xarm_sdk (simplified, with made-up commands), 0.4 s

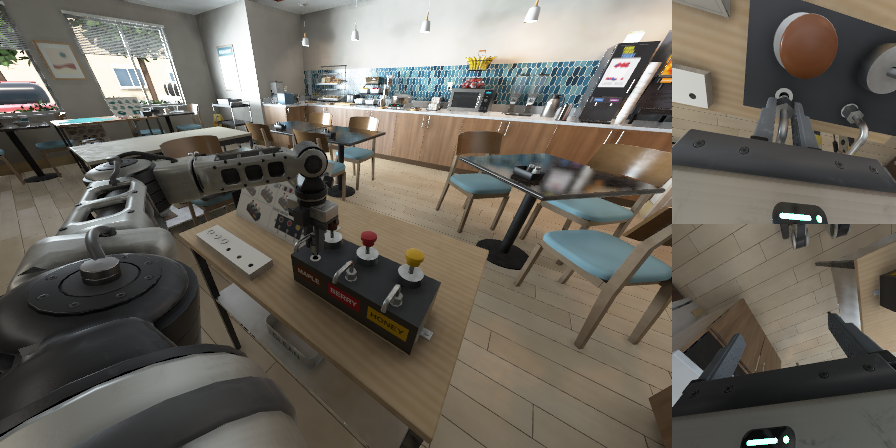R 311 -257 445, 0 0 -100, 0 100 0, 110. L 355 426 144, 0 0 -100, 19 -98 0, 21. Base. Head 48 32. Camera 100 66 481, 57 63 -54, 74 -67 0
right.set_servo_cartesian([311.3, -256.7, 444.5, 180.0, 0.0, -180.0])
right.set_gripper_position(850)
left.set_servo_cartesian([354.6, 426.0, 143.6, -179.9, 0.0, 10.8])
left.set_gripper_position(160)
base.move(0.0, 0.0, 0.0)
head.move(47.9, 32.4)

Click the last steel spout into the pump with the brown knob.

right.set_servo_cartesian([311.4, -256.7, 444.5, 180.0, 0.0, -180.0])
left.set_servo_cartesian([354.8, 425.7, 121.7, -179.9, 0.0, 10.8])
left.set_gripper_position(0)
base.move(-0.1, 0.0, 0.0)
head.move(47.7, 32.4)
